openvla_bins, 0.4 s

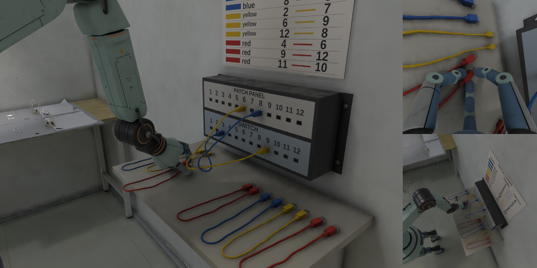R -49 96 912, 45 42 79, 89 -30 -35, 19, tips 0 -16 145, 16 9 146, -15 9 146. Base. Camera 414, -3 -94 -34

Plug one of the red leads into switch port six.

128 128 129 128 128 128 22 128 131 128 125 127 128 131 127 128 128 128 128
